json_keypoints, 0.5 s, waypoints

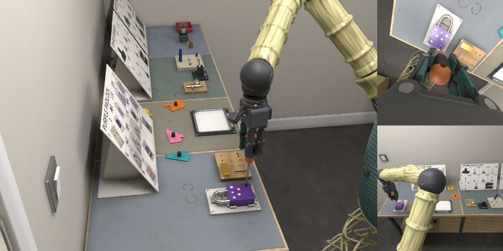R 581 89 191, -1 1 -100, 37 -93 -1, 30. Base. Camera 679 1081 930, 7 -83 -56, -100 -8 -1
{"arm": {"points": [582.5, 87.3, 311.2, 572.0, 112.1, 191.6, 590.5, 65.2, 190.9]}, "base": [0.0, 0.0, 0.000]}

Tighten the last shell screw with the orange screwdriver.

{"arm": {"points": [582.8, 89.6, 308.0, 595.6, 107.1, 188.2, 568.9, 76.0, 187.8]}, "base": [0.1, 0.0, 0.000]}
